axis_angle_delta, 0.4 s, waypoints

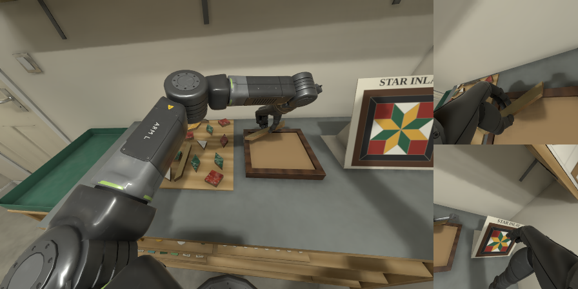R 600 -117 1228, 0 0 -100, 100 0 0, 96, tips 15 -12 123, 21 106 124, 4 106 125, -13 107 122, -28 104 102. L 643 192 925, -1 1 -100, -48 -88 0, 16, tips 15 -31 124, 24 -62 125, 6 -62 125, -10 -43 56, -22 -41 51. Base. Head 36 35. Camera 137 52 1290, 58 48 -66, 58 -81 -8

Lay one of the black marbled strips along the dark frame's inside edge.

right position: 0.0 0.0 0.0; rotation: 0.17 -0.97 -0.16 0.2
left position: 2.1 -0.3 0.0; rotation: 0.04 0.08 -1.00 10.0; gripper: 0.1; thumb: 0.2 -1.9 -0.6; index: -0.1 0.8 -0.2; middle: -0.1 1.1 -0.5; ring: 0.1 0.1 0.1; little: 0.1 0.0 0.1
base: 0.0 0.0 -0.1
